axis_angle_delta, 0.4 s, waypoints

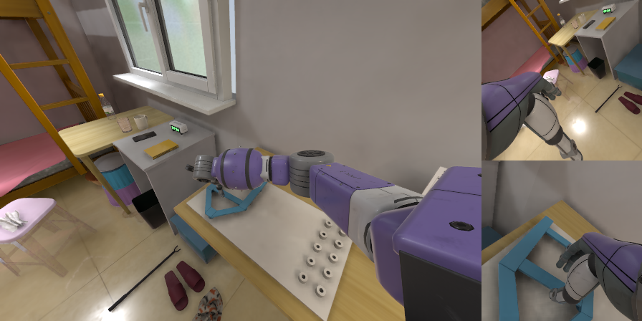R 570 -270 64, 0 0 -100, 37 -93 0, 38, tips 15 20 125, 23 73 126, 6 74 125, -10 40 66. L 295 456 366, 0 0 -100, -100 0 0, 96, tips 15 12 123, 21 -106 124, 4 -106 125, -13 -107 122. Base. Head -34 38. Camera 138 -48 593, 65 -44 -62, -56 -83 0

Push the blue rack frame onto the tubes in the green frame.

right position: -0.1 0.0 -2.7; rotation: 0.60 -0.52 -0.61 0.6; gripper: 3.8; thumb: 0.0 0.0 0.0; index: 0.0 0.0 0.0; middle: 0.0 0.0 0.0; ring: 0.0 0.0 0.0
left position: 0.0 0.0 0.0
base: 0.0 0.0 0.0
